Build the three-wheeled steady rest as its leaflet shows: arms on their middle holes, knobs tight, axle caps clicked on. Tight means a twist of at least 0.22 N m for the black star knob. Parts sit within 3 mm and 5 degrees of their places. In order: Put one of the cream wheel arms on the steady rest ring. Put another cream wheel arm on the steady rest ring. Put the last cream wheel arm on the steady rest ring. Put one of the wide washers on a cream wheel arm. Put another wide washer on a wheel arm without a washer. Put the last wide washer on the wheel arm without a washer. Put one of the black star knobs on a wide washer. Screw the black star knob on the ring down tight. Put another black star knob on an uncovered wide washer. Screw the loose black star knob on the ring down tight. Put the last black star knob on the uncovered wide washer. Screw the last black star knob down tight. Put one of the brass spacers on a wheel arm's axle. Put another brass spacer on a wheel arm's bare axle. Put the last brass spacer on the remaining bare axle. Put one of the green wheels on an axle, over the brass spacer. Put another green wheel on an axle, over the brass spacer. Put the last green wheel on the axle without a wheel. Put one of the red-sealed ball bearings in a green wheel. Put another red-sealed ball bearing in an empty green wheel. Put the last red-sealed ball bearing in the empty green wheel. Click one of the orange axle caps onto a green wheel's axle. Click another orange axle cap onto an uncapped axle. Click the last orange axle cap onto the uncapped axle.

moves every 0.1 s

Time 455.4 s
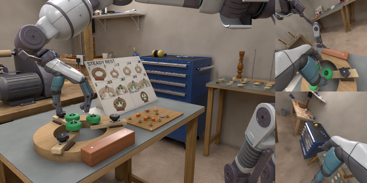C514 R633452628500600500496500600119t521486652i530630654m506630655e736448606 L442559425500600500403500477066t521490655i531392657m508416646e480449495

Lt501525498i493477498m500537449
Lt501519497i493485497m502520457
Lt500511498i494493497m501507474
Lm500502490
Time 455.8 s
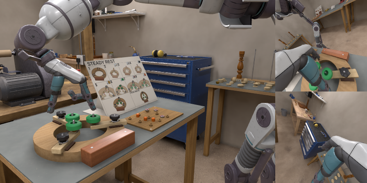C514 R633452628500600500496500600119t521486652i530630654m506630655e736448606 L442559425500600500403500477083t522513652i523373654m509445597e480449494

Lm500501495
Lm500500498
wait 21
L502498501t500495501i500501500
L504495503t500491501i500504500
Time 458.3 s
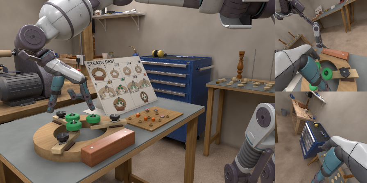C514 R633452628500600500496500600119t521486652i530630654m506630655e736448606 L442558425500600500403500477081t521513652i522377655m508446593e480449495

L508495508500498500500t500489501i499507500
L513498512500496500500t500489501i499506499
L519502517500494500500t500489500i500505498
L523504521500492499500t500489500i500505499
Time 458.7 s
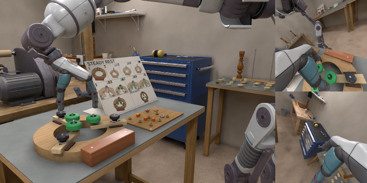C514 R633452628500600500496500600119t521486652i530630654m506630655e736448606 L448558430499600500404499472062t521499653i521387655m508446593e481444499

L528507526500490499500t500489500i500507500
L532510530500488499500t500491496i500509496e505486519
L535512535500487500500t501490490i501511491
L536512538500486500500t502490485i502510486
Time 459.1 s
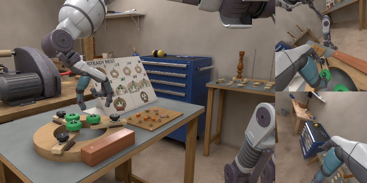C514 R633452628500600500496500600119t521486652i530630654m506630655e736448606 L459561440500600499409499459045t522487652i521397653m508446593e483438507

L536513540501485499500t502493486i503509484
L536513541501485499500t501494489i502509489
L535513542501485499500t501493494i502509495
L534512543501485499500i500503499e507486513
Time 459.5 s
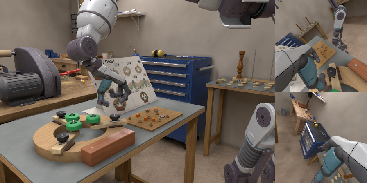C514 R633452628500600500496500600119t521486652i530630654m506630655e736448606 L476567460499600499422499438027t524476634i525411635m508446593e486430513

L534511543501486499500t500497499i500504500e507488514
L533511543501486499500i500502500
L532510545501485499500
L532510545501485499500t500496500
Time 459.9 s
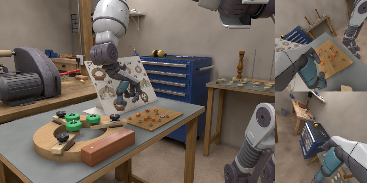C514 R633452628500600500496500600119t521486652i530630654m506630655e736448606 L491572478500600499437500423022t524473633i525414635m508446593e489425518

L531509546501486500500t500498499i500503499m500500499
L530509545500486500500t500499500i500501500m500500499e506488505
L527509542500487500500
L523510538501489500500t500499500i500499500m500500501
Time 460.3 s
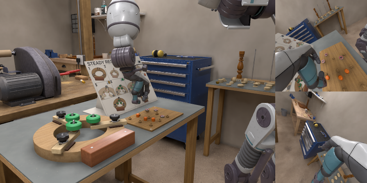C514 R633452628500600500496500600119t521486652i530630654m506630655e736448606 L502576495500600499452499412019t524470633i525416635m508445592e491420519

L518511531501492500500t500498500i500499500m500500501
L513512522501494499500
L508511513
L504509507501499500500
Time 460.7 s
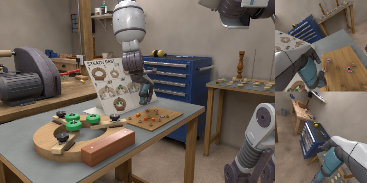C514 R633452628500600500496500600119t521486652i530630654m506630655e736448606 L510581507500600499462500407018t524469633i525415635m508446593e490420517

L502507503
L500504501
L500502500
hold
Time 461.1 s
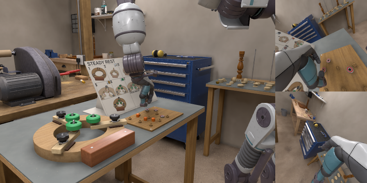C514 R633452628500600500496500600119t521486652i530630654m506630655e736448606 L510583508500600500462500407018t524469633i525415635m508446593e489422515

hold
hold
hold
L500504501
L500508501
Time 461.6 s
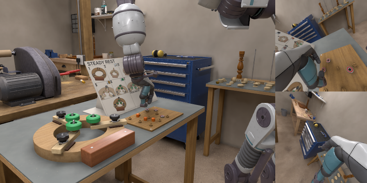C514 R633452628500600500496500600119t521486652i530630654m506630655e736448606 L510585508500600500462500407018t524469633i525415635m508446593e489422515

L500510501
L500510500
L501509500
L501508500e497507500
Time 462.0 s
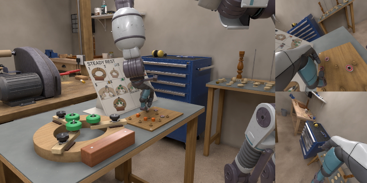C514 R632452628500600500496500600119t521486652i530630654m506630655e736448606 L510589508500600500462500407018t524469633i525415635m508446593e487426513

L500506501
L500504500
L500502500
L500501500
Lt500499500i500502500
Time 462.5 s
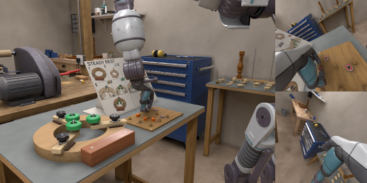C514 R633452628500600500496500600119t521486652i530630654m506630655e736448606 L510590508500600500462500407018t524469633i525415635m508446593e487428513

Lt500495500i501505500
hold
Li501505500
Lt500498500i500505500
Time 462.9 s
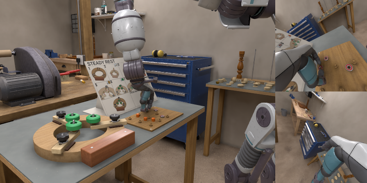C514 R633452628500600500496500600119t521486652i530630654m506630655e736448606 L510590508500600500462500407011t524465633i526420635m508446593e487428512

Li500505500
Lt500498500i500505500
Lt500497500i501505500
Lt500497500i501505500
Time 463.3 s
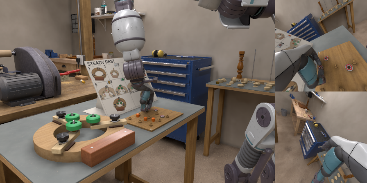C514 R633452628500600500496500600119t521486652i530630654m506630655e736448606 L510590508500600500462500407007t524463633i527425635m508446593e487428512

Lt500500499i500501499
Lt500498498i500502498m500500497
Li500502498m500501496
Lt501496499i501504499
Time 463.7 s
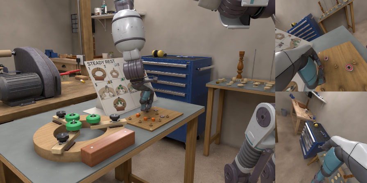C514 R633452628500600500496500600119t521486652i530630654m506630655e736448606 L510590508500600500462500407006t524463633i527426635m508446590e487428513

Lm500500496
Lm500500496
Lt500496499m500500496
Lm500500496
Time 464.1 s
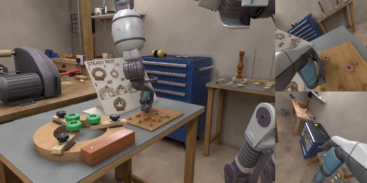C514 R633452628500600500496500600119t521486652i530630654m506630655e736448606 L510590508500600500462500407005t524462633i527427635m508446586e487428513

hold
L500500500m500500497
L500498500m500499497
L500495500
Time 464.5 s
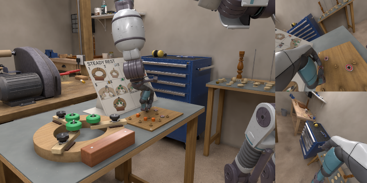C514 R632452628500600500496500600119t521486652i530630654m506630655e736448606 L510589508500600500462500407006t524462633i527427636m508445582e487428513

L500492500
L500488500
L499485499500499500500
L493484493500497500500
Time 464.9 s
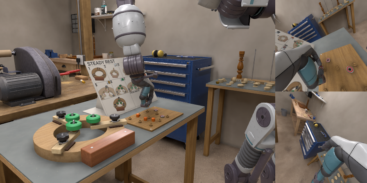C514 R633452628500600500496500600119t521486652i530630654m506630655e736448606 L510585508500600500463500407006t524462633i527427636m508445581e489423515

L486485485500493500500
L478488476500490500500
L473490470500489500500
L469491465500488500500
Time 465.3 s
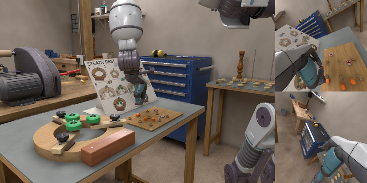C514 R633452628500600500496500600119t521486652i530630654m506630655e736448606 L502579499500600500475500403006t524462633i527427636m508445581e489421514

L466491461500487500500e496507495
L465490459500486500500
L466489459500486500500
L466488460500487501500
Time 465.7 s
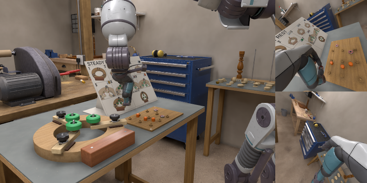C514 R633452628500600500496500600119t521486652i530630654m506630655e736448606 L486574481501600500497500400006t524462633i527427636m508445581e487424511

L466487459500487501500
L467487458500488501500
L468487458500489501500
L468487459500490501500
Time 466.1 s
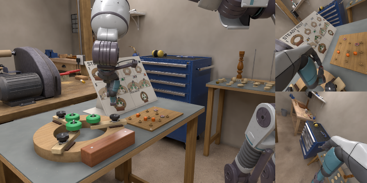C514 R633452628500600500496500600119t521486652i530630654m506630655e736448606 L471568463501600500514500401006t524462633i527427636m508445581e485429506

L468488459500491500500
L470491462500494500500
L474494465499496501500
L479499471
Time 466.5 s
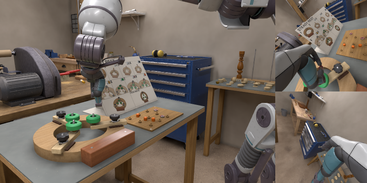C514 R632452628500600500496500600119t521486652i530630654m506630655e736448606 L459565448501600500522500402006t524462633i527427636m508445581e482435500

L484504479
L490508487
L495509493
L498506498
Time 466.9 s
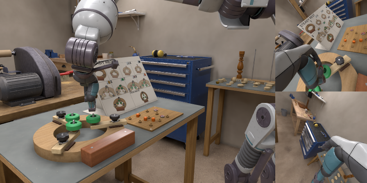C514 R632452628500600500496500600119t521486652i530630654m506630655e736448606 L455567443500600500522500402006t524462633i527427636m508445581e481441495

L500504500
hold
hold
hold
Lt501496499
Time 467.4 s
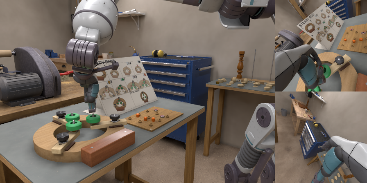C514 R633452628500600500496500600119t521486652i530630654m506630655e736448606 L455568443500600500522500402006t524462633i527427636m508445581e481441495

hold
hold
L500502499
L500504499
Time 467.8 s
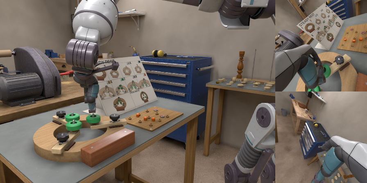C514 R633452628500600500496500600119t521486652i530630654m506630655e736448606 L455568443500600499522499402006t524462634i527427636m508445581e481442495

L500505500
L499504500
L500504500
L500503500
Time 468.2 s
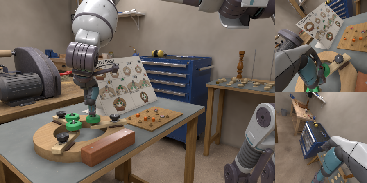C514 R633452628500600500496500600119t521486652i530630654m506630655e736448606 L455571443500600500522500403006t525462634i527427636m508445581e480443494

L500503500
L500502500
L500502500
hold
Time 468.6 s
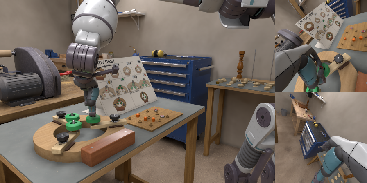C514 R633452628500600500496500600119t521486652i530630654m506630655e736448606 L455571443500600499522500402006t525462634i527427636m508445581e480443494

hold
hold
L500502500
L500505500
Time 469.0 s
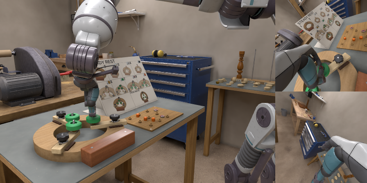C514 R633452628500600500496500600119t521486652i530630654m506630655e736448606 L455572443500600499522499402006t525462634i527427636m508445581e480443494

L500505499
L500504499
L500503499
L500503500
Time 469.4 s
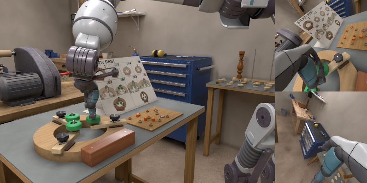C514 R633452628500600500496500600119t521486652i530630654m506630655e736448606 L455574443500600500522500402006t525462634i527427636m508445581e480444493

hold
hold
Lt501497499i500503499
Lt500499500i500501500
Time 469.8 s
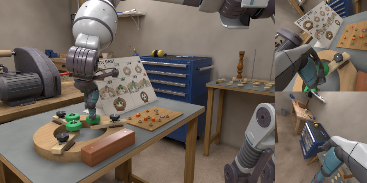C514 R633452628500600500496500600119t521486652i530630654m506630655e736448606 L455574443500600500522500402006t525462634i527427636m508445581e480444493

Lt500501500i500499500
hold
Lt500502500i500498500
Lt500502500
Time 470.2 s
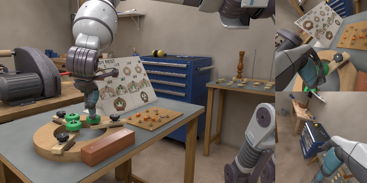C514 R633452628500600500496500600119t521486652i530630654m506630655e736448606 L455574443500600499522500402007t525463634i527426635m508445581e480444493

Lt500504500i500496500
Lt500508501i499490500m500501504
Lt499508501i498489500m500500507
Lt499506500i498490500m500500508
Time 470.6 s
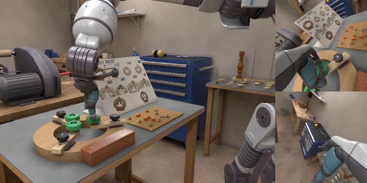C514 R633452628500600500496500600119t521486652i530630654m506630655e736448606 L455574443500600499522500402019t524470634i526416635m508445586e480444493

L500500500t499505499i498493500m500500507
L500497500i500498500m500500505
L500493500t500500499i500502500
L502489502t500497500m500500502
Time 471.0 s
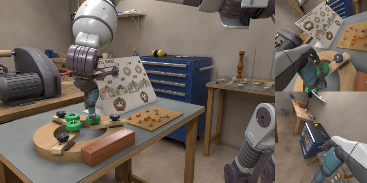C514 R632452628500600500496500600119t521486652i530630654m506630655e736448606 L455572443500600499522499403023t524473633i525413635m508445592e480444493

L506487506501502500500t500496500
L512489513501504500500t500496500e502491512
L519493519500506500500
L524498525499508500500
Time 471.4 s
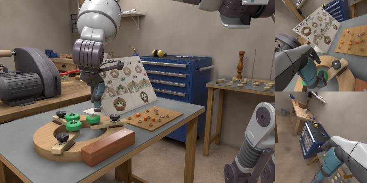C514 R633451628500600501496499600119t521486652i530630654m506630655e736447606 L460568448499600500517500401018t524469633i525415635m508446593e481439498

L529501530500509499500
L533502534500510499500
L536504536500511499500
L537506536500511499500
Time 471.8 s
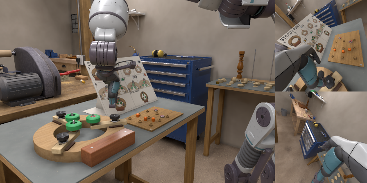C514 R633452628500600500496500600119t521486652i530630654m506630655e736448606 L476570463499600500501500400018t524469633i525415635m508446593e484431505

L537507535500511499500
L537507535500511499500
L537508536500511499500
L537508537500510499500
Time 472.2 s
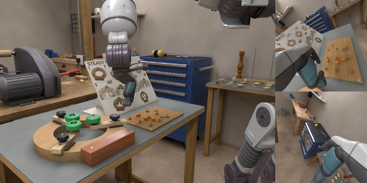C514 R633452628500600500496500600119t521486652i530630654m506630655e736448606 L492573478499600499485499401018t524469633i525415635m508446593e487425510

L537508537500510499500
L536508537501510499500e505492510
L535508538501510499500e505493511
L533508539500509499500
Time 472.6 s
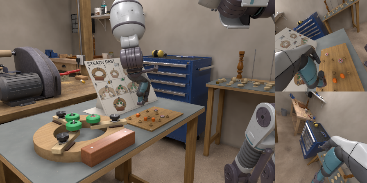C514 R633452628500600500496500600119t521486652i530630654m506630655e736448606 L507576493500600500471500404018t524469633i525415635m508446593e489421514

L531507540500508500500
L528508537500507500500
L525509533500505499500
L519511526
